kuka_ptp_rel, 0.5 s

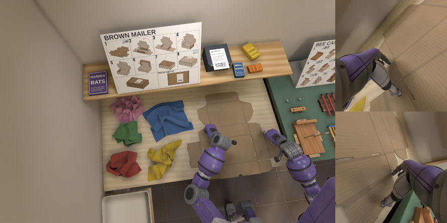R joints 41 26 -17 115 12 -85 -9, 500 -229 21, 5 -39 -92, 90 41 -13, 61, tips 15 -5 124, 17 98 125, 6 44 74, -10 40 66. L joints 63 20 -37 94 12 -88 31, 570 134 20, -11 14 -98, -99 0 11, 61, tips 15 6 124, 15 -97 126, 7 -43 74, -10 -40 66. Torso joints 389. Base. Camera 351 402 1216, 32 -3 -95, -13 -99 -1

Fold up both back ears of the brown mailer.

R: PTP_REL {A1 2.88, A2 1.08, A3 3.17, A4 -2.32, A5 11.27, A6 2.48, A7 -6.04}
R: GRIP(38.6)
R: SET_thumb({thumb_x -1.1, thumb_y 16.0, thumb_z -11.5})
R: SET_index({index_x -2.5, index_y -15.6, index_z -14.3})
L: PTP_REL {A1 -0.04, A2 5.24, A3 1.82, A4 2.66, A5 9.80, A6 6.89, A7 -9.42}
L: GRIP(46.9)
L: SET_thumb({thumb_x 0.1, thumb_y -16.2, thumb_z -10.8})
L: SET_index({index_x -0.9, index_y -2.7, index_z -0.9})
